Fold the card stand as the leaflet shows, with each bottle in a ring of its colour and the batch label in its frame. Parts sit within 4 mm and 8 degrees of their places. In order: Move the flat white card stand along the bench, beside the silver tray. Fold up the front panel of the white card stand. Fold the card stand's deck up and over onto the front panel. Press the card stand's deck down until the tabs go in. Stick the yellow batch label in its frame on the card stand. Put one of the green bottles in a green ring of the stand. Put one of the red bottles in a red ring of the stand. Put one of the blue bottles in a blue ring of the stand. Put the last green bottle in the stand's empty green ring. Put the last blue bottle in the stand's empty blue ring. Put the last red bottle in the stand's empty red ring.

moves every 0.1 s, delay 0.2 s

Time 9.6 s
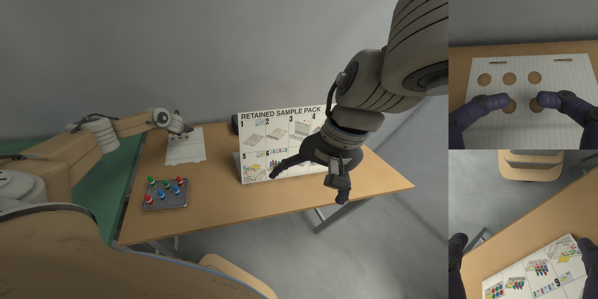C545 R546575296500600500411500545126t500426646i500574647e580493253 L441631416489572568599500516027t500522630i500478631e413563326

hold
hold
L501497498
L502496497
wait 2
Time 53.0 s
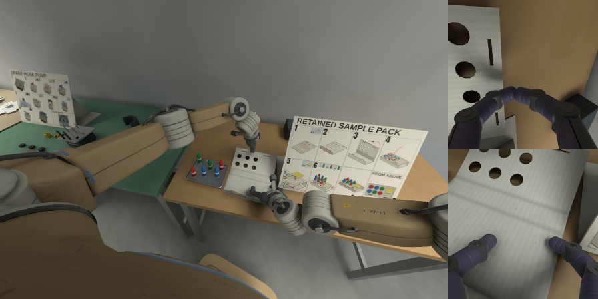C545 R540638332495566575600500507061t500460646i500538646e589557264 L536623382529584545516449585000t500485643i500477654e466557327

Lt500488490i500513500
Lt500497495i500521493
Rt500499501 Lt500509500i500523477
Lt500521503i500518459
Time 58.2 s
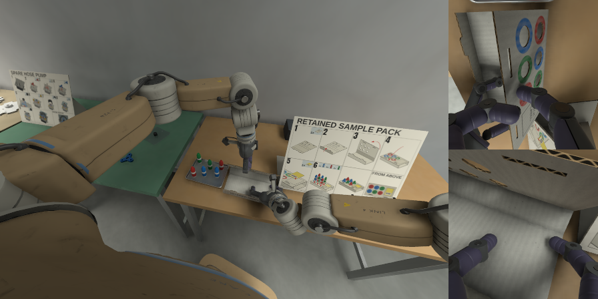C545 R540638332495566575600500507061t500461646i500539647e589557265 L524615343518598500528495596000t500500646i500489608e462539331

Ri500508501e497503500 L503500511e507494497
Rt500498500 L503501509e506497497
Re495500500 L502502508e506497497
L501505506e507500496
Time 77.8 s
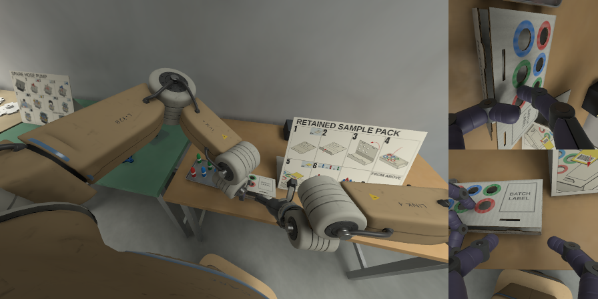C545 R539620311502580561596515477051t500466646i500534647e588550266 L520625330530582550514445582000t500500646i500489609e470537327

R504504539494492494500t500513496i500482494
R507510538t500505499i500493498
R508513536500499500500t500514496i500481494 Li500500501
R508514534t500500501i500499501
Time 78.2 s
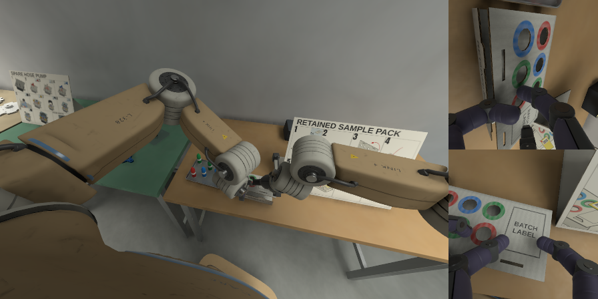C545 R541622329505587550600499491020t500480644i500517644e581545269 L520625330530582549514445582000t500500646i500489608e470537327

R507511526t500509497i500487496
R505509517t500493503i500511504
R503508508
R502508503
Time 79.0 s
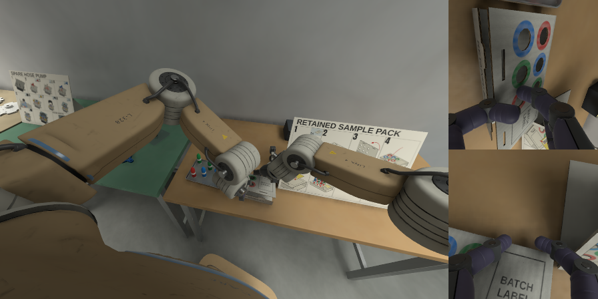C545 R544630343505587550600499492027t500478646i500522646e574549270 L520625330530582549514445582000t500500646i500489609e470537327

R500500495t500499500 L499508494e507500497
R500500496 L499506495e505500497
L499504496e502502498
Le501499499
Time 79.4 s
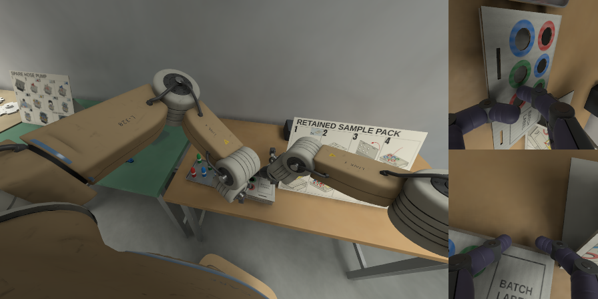C545 R543631342505586550600499491027t500478646i500522646e575550270 L519628328530582550514445582000t500500646i500489609e473537325

hold
hold
hold
hold
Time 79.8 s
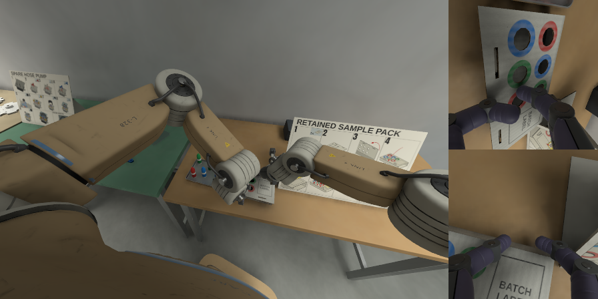C545 R543631342505586550600499491027t500478646i500522646e575550270 L519628328530582549514445582000t500500646i500489609e473537325

hold
L500498498
hold
Rt500499501
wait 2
R500494498
R499491498
R498493494
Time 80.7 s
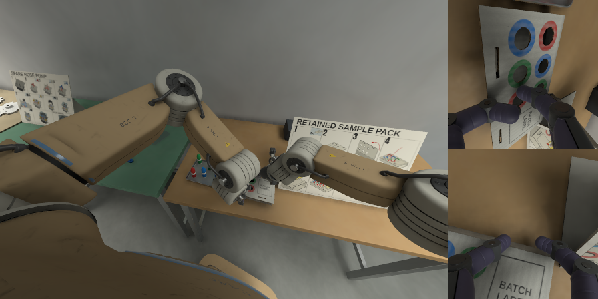C545 R543631342505586550600499491028t500477646i500522646e575550270 L520628328530582549514445582000t500500646i500489609e473537325

R497497491t500501499
R498502492
R499506496
hold
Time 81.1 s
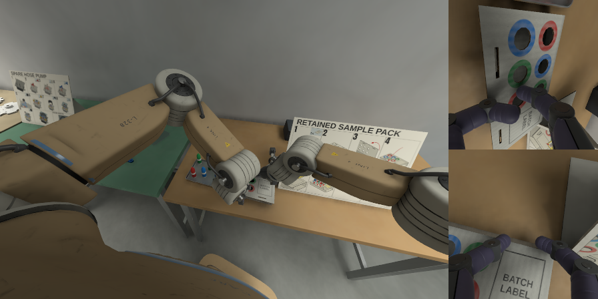C545 R542629340505586550600499492028t500477646i500522646e576549269 L520628328530582549514445582000t500500646i500489609e473537325

Rt500499501
R502503500t500498501 L500499500
L500500501
R502502500t500497502 L500500501
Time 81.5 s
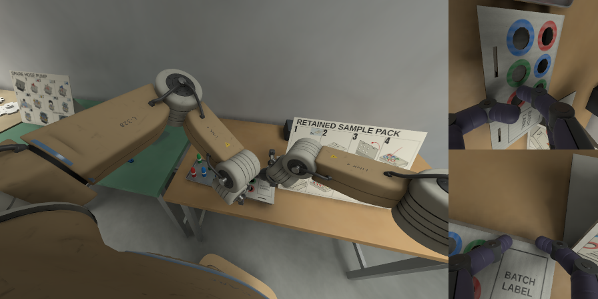C545 R542630340504586551600500492026t500479645i500522646e576550270 L520628328530582549514445582000t500500646i500489609e473537325

R502502501 L501499501
hold
L500498499
Rt500497501
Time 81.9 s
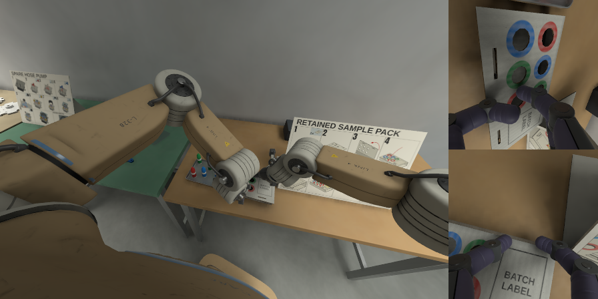C545 R542630340504586550600500492027t500479646i500522646e576550270 L520629329530582549514445582000t500500646i500489609e473537326

hold
L500499499
Rt500496502 L500500499
L500502498
hold
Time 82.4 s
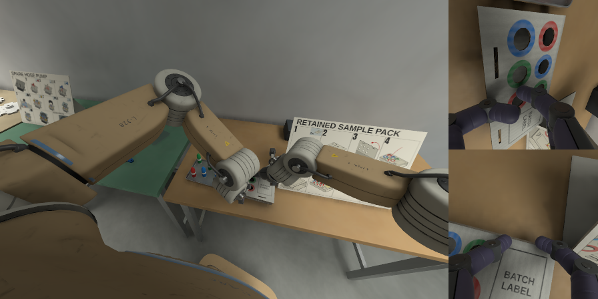C545 R543630340504586551600500492027t500478646i500522646e576550270 L520629329530582549514445582000t500500646i500489609e473537326

L500501499
hold
hold
hold
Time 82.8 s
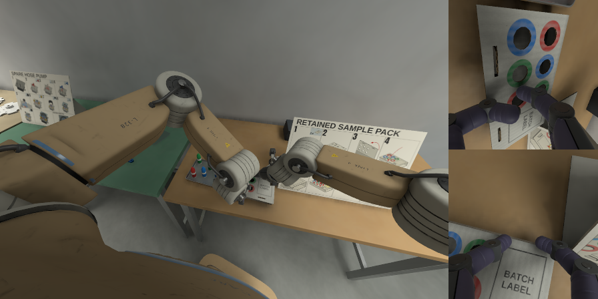C545 R543630340504586551600500492027t500478646i500522646e576550270 L520630329530582549514445582000t500500646i500489609e473538326

R500503500t500496501 L499499500
R501503501 L500500501
R501503501
R501503501 L500500501
Rt500496502
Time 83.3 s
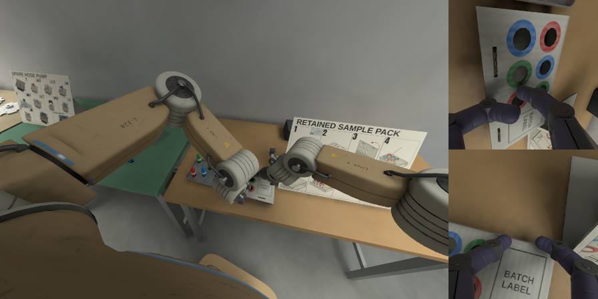C545 R543630341504586550600500492027t500478646i500522646e576550270 L520630329530582549514445582000t500500646i500489609e473538326

Rt500496502
Lt500501500
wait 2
R500503500 L500502500
L500504500t500500501
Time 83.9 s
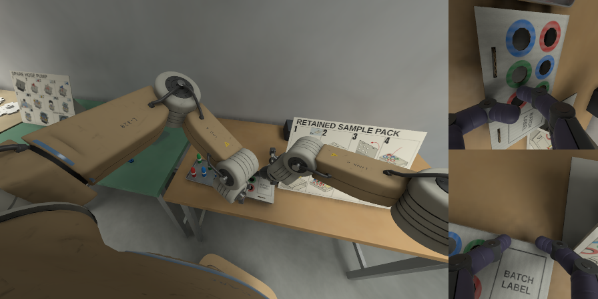C545 R543630341504586550600500492028t500478646i500522646e576550270 L520630330530582549514445582000t500500646i500489609e472538326

L500506500
R500503500 L500507500
Lt500501502
Rt500495501
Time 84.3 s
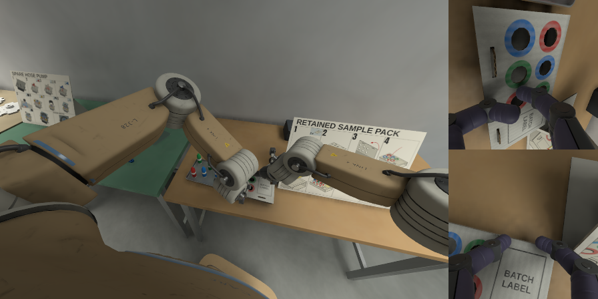C545 R543630342504586550600500492027t500478646i500522646e576550271 L520631331530581550514444582000t500500645i500489609e472539327

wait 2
R500495498 L500501500
R499486495 L499494500
R498479486501502499500t500499500 L498484500t500501502
R498475475501503499500t500503499 L497475500
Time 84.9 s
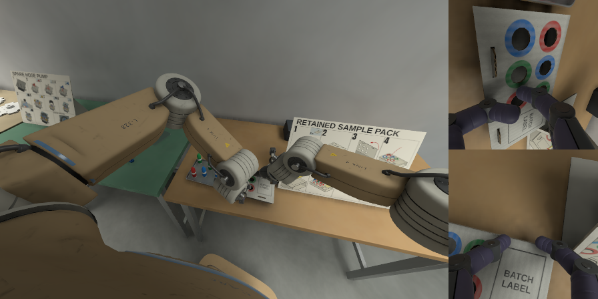C545 R543629341504586550600500492031t500474647i500522646e576549270 L520630330530582550514445582000t500500646i500489609e472538326

R498474467501504500500t500504499 L493472506499496498500t500500499
R498473465502505500500e511482499 L490473515498492496500t500499499
R498473465502505499500e505475501 L487474525496489493500
R498475467501504499500e499470501 L486475528496488492500
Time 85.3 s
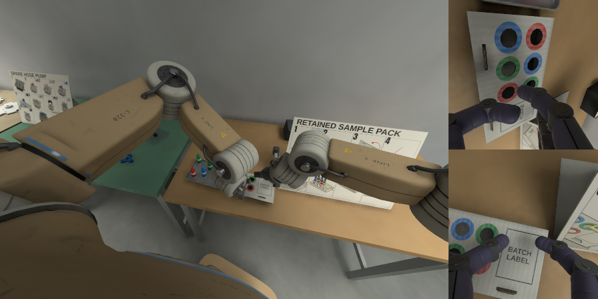C545 R542620332506586551599500488030t500476646i500522646e580545269 L519623331530582549512446583000t500501647i500489609e469532327

R499485478500503499500e497480501 L490483518497492495500
R500494490e497491501 L496492506
R501498497499501500500
hold
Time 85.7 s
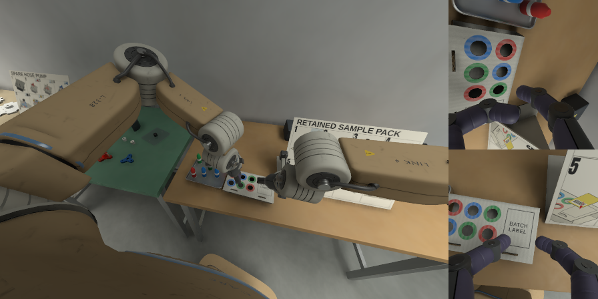C545 R542612320510584553598499483028t500477646i500522646e582534269 L514614341530582549494450586000t500500647i500489609e456526331

hold
Lt500501500
L500499498t500511504i500497511
Lt500531507i500480530
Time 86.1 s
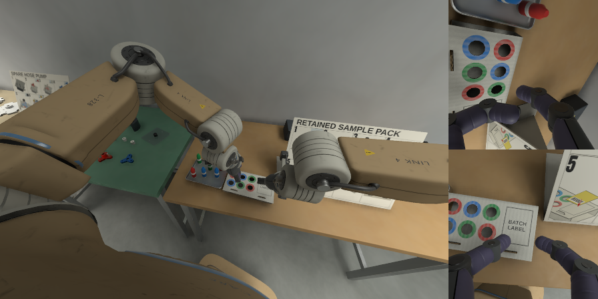C545 R542611320510584553598499482028t500477646i500522646e581534269 L514614342530582549494450586000t500500647i500489609e456526331

Lt500556504i500454538
Lt500556499i500444527
Lt500544493i500459510
Lt500524493
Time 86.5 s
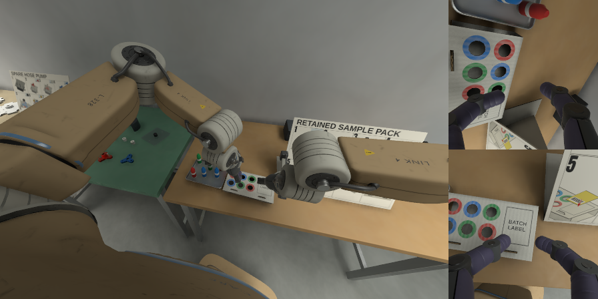C545 R542611320510584553598499482028t500477646i500522646e581534269 L514614342530582549494450586084t500551653i500450648e456527331

Li500491498
hold
L499498500499498499500t500496499i500504499
L496495507492491495500t500487500i500511500
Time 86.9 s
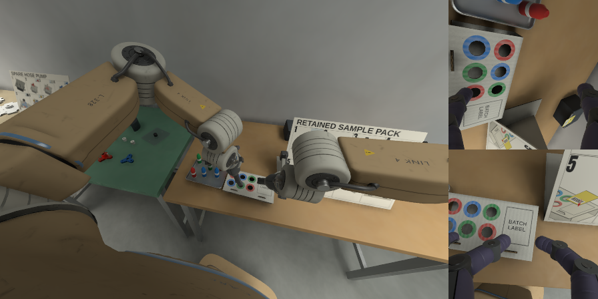C545 R542611320510584553598499482028t500477646i500522646e581534269 L514614342530582549494450586126t500574646i500428647e456527331

L493491515484483490500t500487500i500511500
L490489520479478487500t500489500i500510500
L489489520478478487500t500493500i500510500
L488489520479478487500t500495500i500511500
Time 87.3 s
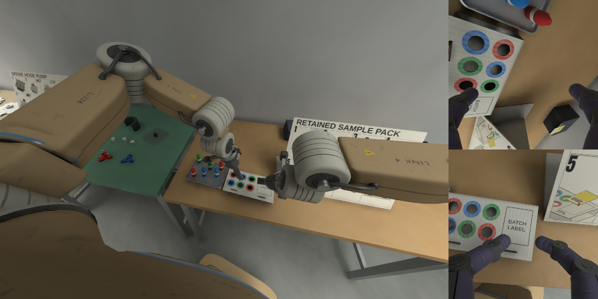C545 R542611320510584553598499482028t500477646i500522646e581534269 L511611347530587539471469591104t500560646i500440647e444527334

L488490519480478487500t500495500i500510500
L487490519480478487500t500494500i500511500e469504498
L487490519480478487500t500493500i500511500
L485491519479477486500t500492500i500511500
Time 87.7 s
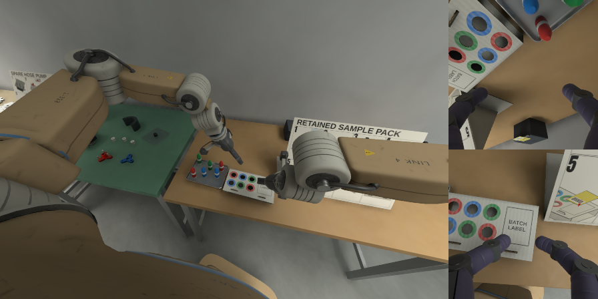C545 R542611320510584553598499482028t500477646i500522646e581534269 L506608355537590523440504580085t500553646i500452647e429528334

L484492518480477485500t500492500i500511500
L483493519481478485500t500492500i500512500
L482493519481477485500t500493500i500512500
L480494518481477485500t500492500i500513500
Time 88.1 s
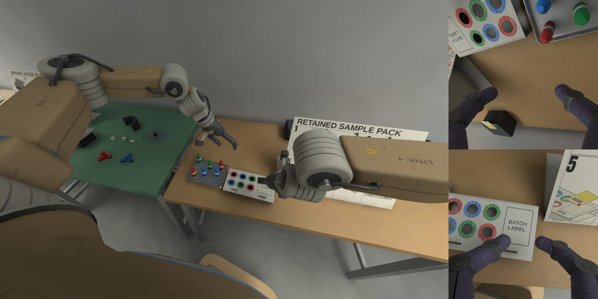C545 R542611320510584553598499482028t500477646i500522646e582534269 L500604363550586511423538551062t500544646i500465647e417532332

L479494517482477484500t500489500i500511500
L477495518483477483500t500488500i500506500
L475496518483477482500t500488500i500504500
L473496517484477482500t500497499i500503499
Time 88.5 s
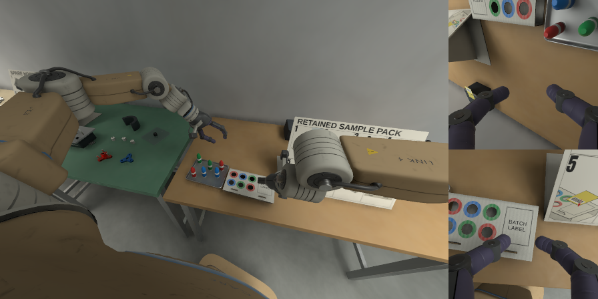C545 R542611320510584553598499482028t500477646i500522646e582534269 L492602371565575508424565510037t500532646i500478647e406538328

L471497517485477481500t500495498i500511497
L467498518487477480500t500494500i500501500
L463500518488477479500t500493499i500508498e475513480
L459501518490478478500t500487497i500515494e477511478
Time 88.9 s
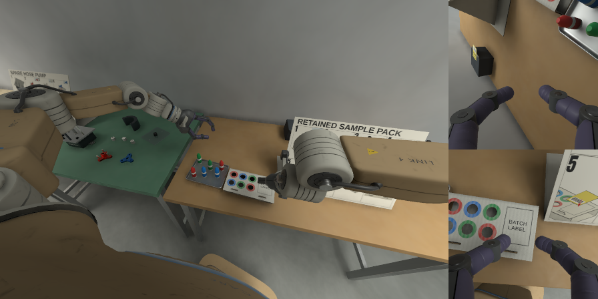C545 R542611320510584553598499482028t500477646i500522646e582534269 L480601380579558517447580471023t500524645i500484646e394545320

L456502517493480479500t500499501i500496501
L452505516496482482500t500502501i500492502
L451506514498485485500
L451507513500489488500
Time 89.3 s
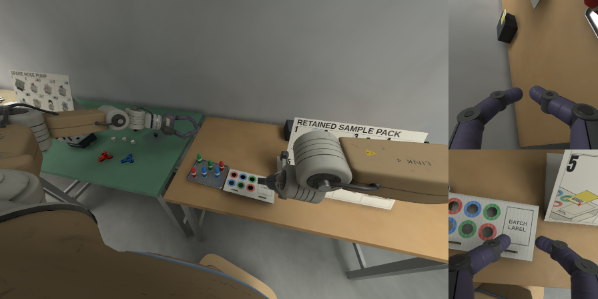C545 R542611320510584553598499482028t500477646i500522646e582534269 L462603388585538536483585451016t500518646i500486645e385550312

L455507511502492492500
L472505506502495495500
L490501501
R501499498
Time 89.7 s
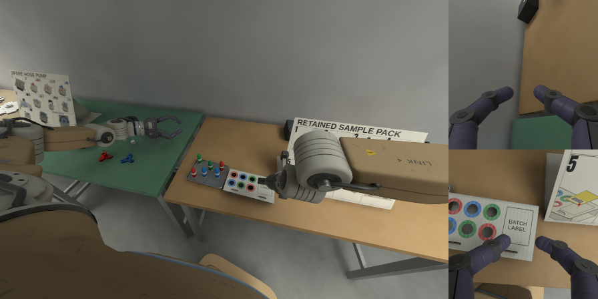C545 R542611320510584553598499482028t500477646i500522646e582534269 L444606394584527546500586450023t500520646i500481646e384555309

hold
L502498498
hold
B502497497
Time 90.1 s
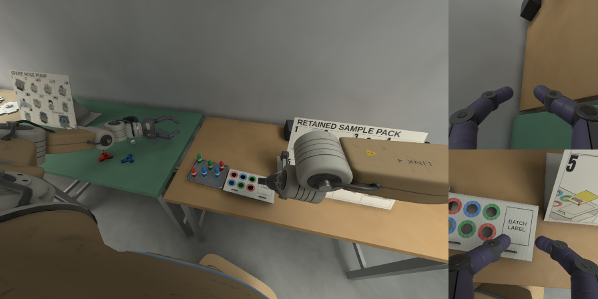C545 R542611320510584553598499482028t500477646i500522646e582534269 L444606394584526547501587450023t500520646i500480646e384555309

B507490490
B514478480
B522467470
B528457461
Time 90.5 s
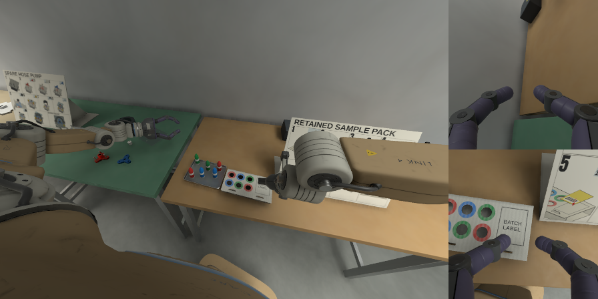C545 R543611320511584553598499482028t500477646i500522646e583534269 L444606394584526547501587450023t500520646i500480646e384555308

B532451455
B534447451
B534446451
B532449453
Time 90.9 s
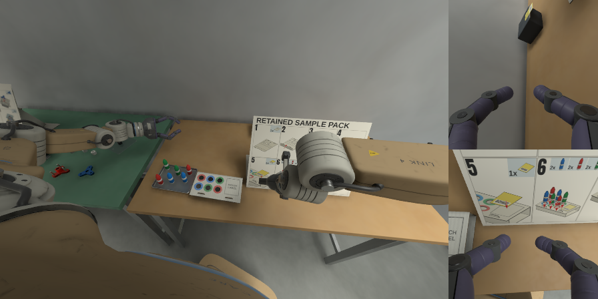C545 R543612320510585552598499482028t500477646i500522646e579534269 L445606394584526547501587450023t500520646i500480646e379555306

B529454457
B525461464
B519472474
B512482483
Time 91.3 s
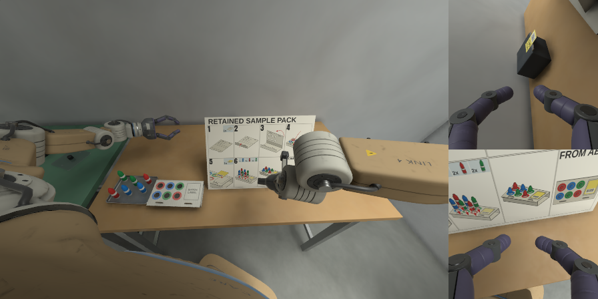C545 R542612320510584553598500482028t500477646i500522646e581534269 L443606393584526547501587450023t500520646i500480646e382555308

hold
L498499498500500500500
hold
hold
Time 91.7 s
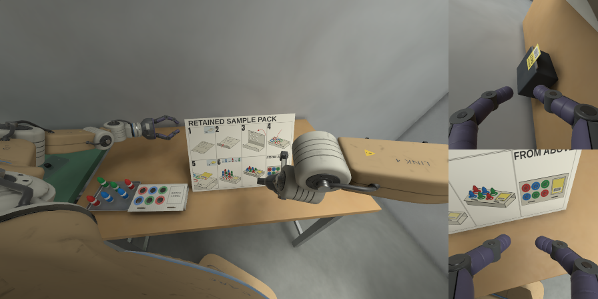C545 R542611320510584553598499482028t500477646i500522646e581534269 L443606393584526547501587450023t500520646i500480646e383555308

hold
hold
L500497498
hold
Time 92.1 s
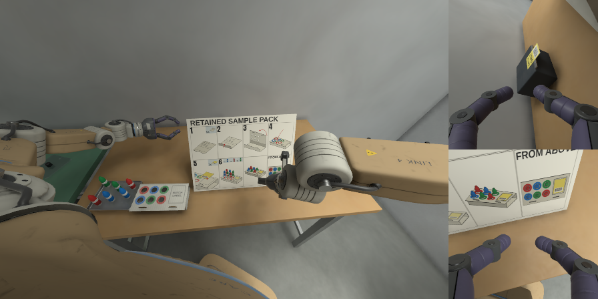C545 R542612320510584553598499482028t500477646i500522646e582534269 L444606394584526547501587450023t500520646i500480646e384555309

hold
hold
L518504501500499500500
L535509504500498500500
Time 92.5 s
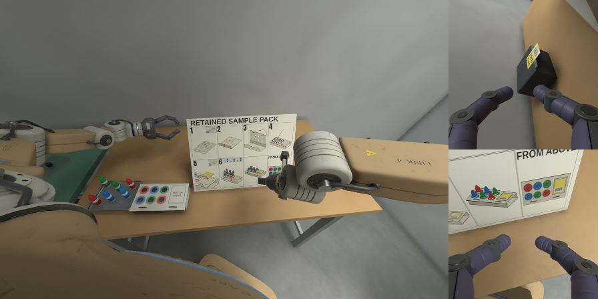C545 R542611320510584553598499482028t500477646i500522646e582534269 L444606394584526547501587450023t500520646i500480646e384555309

L543512505500498500500
L542512505500497501500
L542512504
L542512504500497500500
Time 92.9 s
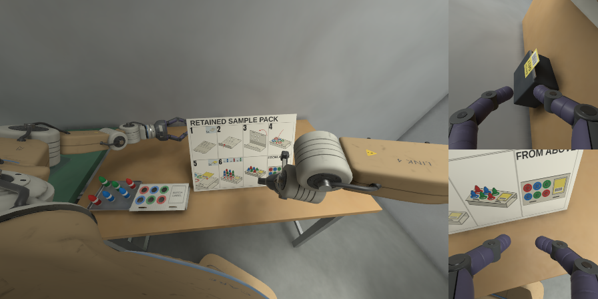C545 R542612320510584553598499482028t500477646i500522646e582534269 L459611396583526549502587450023t500520646i500480646e389560313

L541513505500497500500
L539512504
L526506502
L509500500500499500500
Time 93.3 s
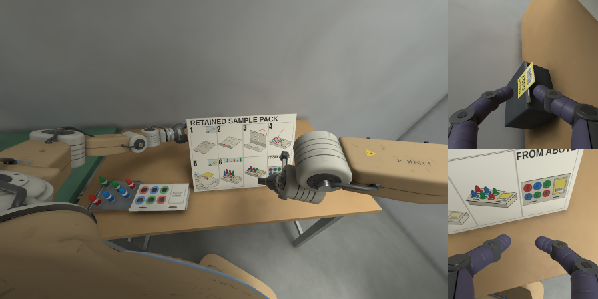C545 R542611320510584553598499482028t500477646i500522646e582534269 L474616398582526552504587450023t500520646i500480646e396565316

hold
L500498498
L502500499e501505502
L509507504500499500500
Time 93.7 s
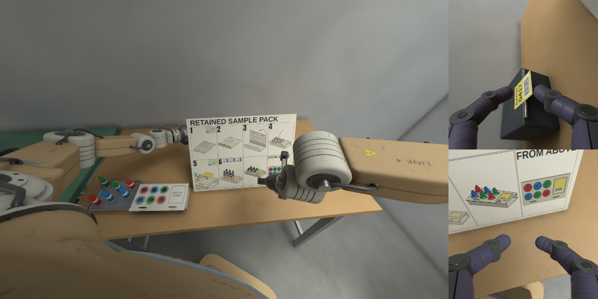C545 R542611320510584553598499482028t500477646i500522646e582534269 L478618399581526552504587450023t500520646i500480646e400568318

L515514509500498500500
L517512511
L514510510500499501500
L510504510
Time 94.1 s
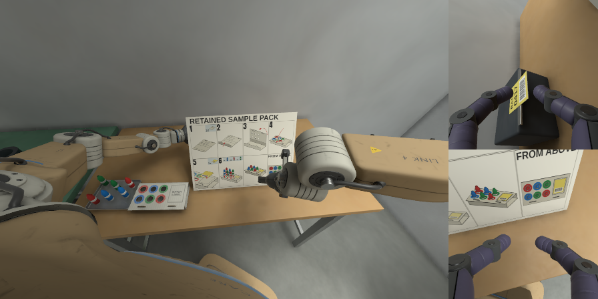C545 R542609320510584553598499482028t500477646i500522646e582533269 L483621402580526553505586450023t500520646i500480646e407571319

L508501510
L505499506
hold
hold
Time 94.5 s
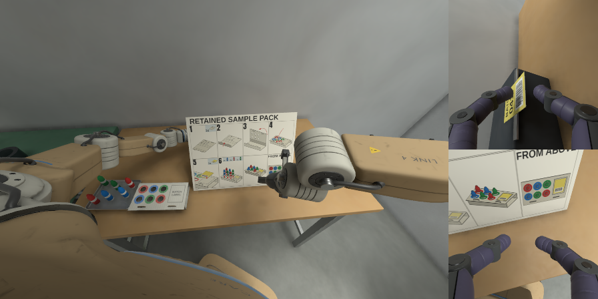C545 R542610320510584553598499482028t500477646i500522646e582533269 L486623407580527554505586450023t500520646i500480646e413573321

hold
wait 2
L501497498
hold
hold
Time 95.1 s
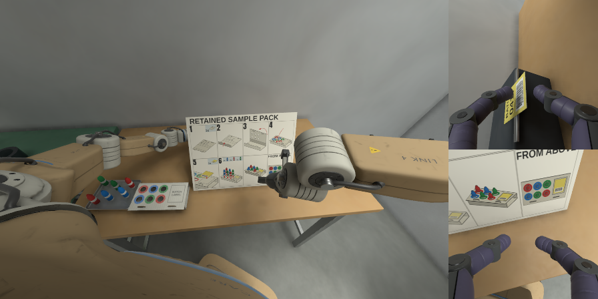C545 R542610320510584553598499482028t500477646i500522646e582533269 L487623407580527554505586450023t500520646i500480646e413573321

hold
Lt500496500i500504500
hold
Lt500496500i500505500
Lt500496500i500505500
Lt500496500i500505500
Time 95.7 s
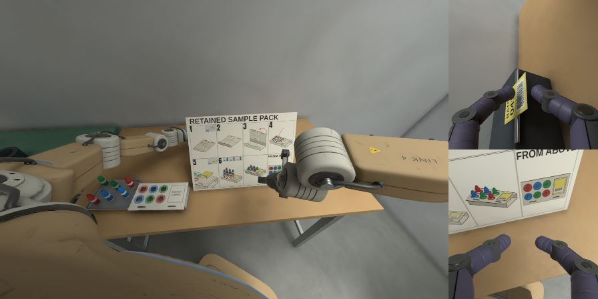C545 R542610320510584553598499482028t500477646i500522646e582533269 L487622407580527554505586450016t500517646i500484646e413573322

Lt500496500i500505500
Lt500496500i500505500
Lt500496500i500505500
Lt500496500i500505500
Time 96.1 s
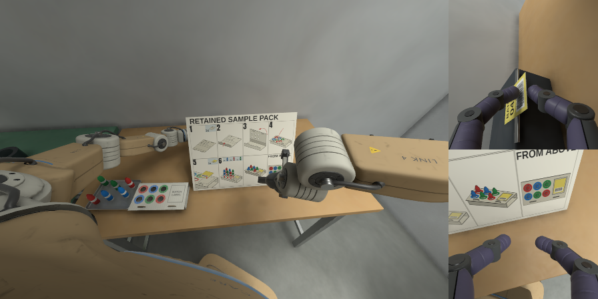C545 R542610320510584553598499482028t500477646i500522646e582533269 L487622407580527554505586450007t500512646i500489647e413573322

Lt500496500i500505500
Lt500496500i500500499
Lt500497500i500502499
Lt500494497i500511495
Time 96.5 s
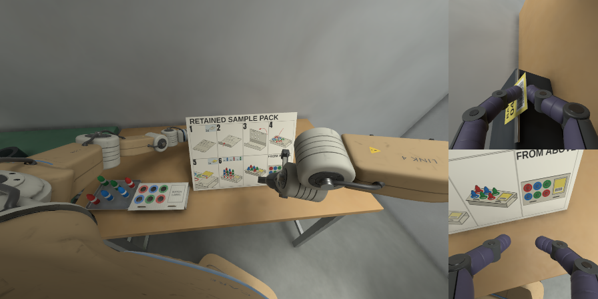C545 R542610320510584553598499482028t500477646i500522646e582533269 L487622407580527554505586450001t500509646i500491648e413573322

Lt500490494i500521490
Lt500486492i500526486
hold
L500498498i500524487
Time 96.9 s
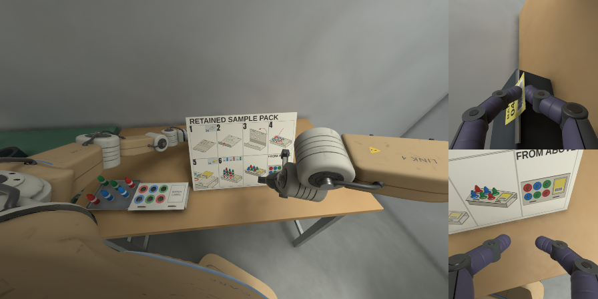C545 R542610320510584553598499482028t500477646i500522646e582533269 L487622407580526554505587450000t500507645i500493646e413573322

L500495498
L500492498500500500500
L500490498
L500488498i500522488
